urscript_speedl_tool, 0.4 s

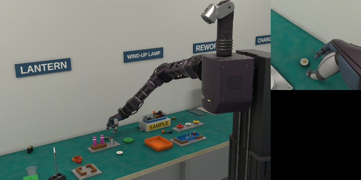R -163 691 1742, -28 91 -30, -73 0 68, 20, tips 13 16 105, 13 62 105, 5 37 62, -9 34 55, -18 33 50. Base. Camera 737, -1 25 97, 100 3 0

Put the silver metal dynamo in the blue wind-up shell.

speedl(in_tool([0.021, 0.013, 0.016, 0.00, 0.00, 0.00]), a=5)
rq_move(187)
set_thumb([0.000, 0.000, 0.000])
set_index([0.000, 0.000, 0.000])
set_middle([0.000, 0.000, 0.000])
set_ring([0.000, 0.000, 0.000])
set_little([0.000, 0.000, 0.000])
set_base([0.000, 0.000, 0.000])
